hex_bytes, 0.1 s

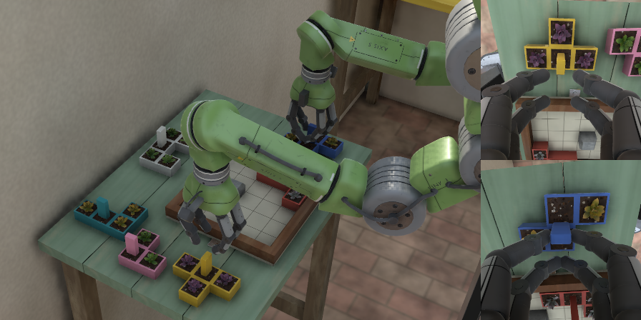R 179 941 1199, 0 100 0, 83 0 -55, 17, tips 18 -16 146, 18 17 146, -18 5 146, -18 -5 146. L -26 901 839, 0 100 0, -86 0 51, 25, tips 18 21 147, 18 -21 147, -18 -21 147, -18 21 147. Base. Camera 1005, 2 65 76, 100 -3 0

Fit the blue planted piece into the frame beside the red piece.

7C88097417FE801864FCE8008008008007EF7FF800800800800800800800800800800800800CC1800800800800800800800800800800800800800800800
